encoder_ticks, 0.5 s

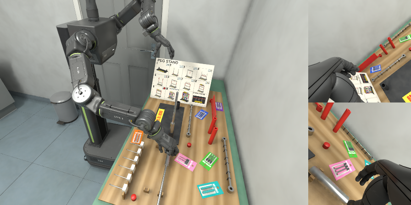R joints 37 50 -27 62 55 -50 -7, 605 -496 102, 2 -7 -100, 100 -1 3, 38, tips 12 14 104, 20 65 105, 6 64 105, -9 34 55, -18 33 50. L joints 131 4 -113 97 91 -67 92, 494 -81 386, 0 0 -100, -100 0 0, 81, tips 13 10 103, 18 -89 104, 3 -90 105, -11 -90 102, -24 -88 86. Torso joints 810. Base. Camera 615 -930 706, -15 78 -60, 98 21 4
2465,2622,1741,2756,2677,1476,1972,38,12,14,104,20,65,105,6,64,105,-9,34,55,-18,33,50,3536,2090,765,3151,3085,1283,3098,81,13,10,103,18,-89,104,3,-90,105,-11,-90,102,-24,-88,86,810,0,0,2048

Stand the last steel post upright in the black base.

2505,2565,1745,2609,2728,1502,1883,38,12,14,104,20,65,105,6,65,105,-9,34,55,-18,33,50,3536,2090,765,3151,3085,1283,3098,81,13,10,103,18,-89,104,3,-90,105,-11,-90,102,-24,-88,86,810,0,0,2048
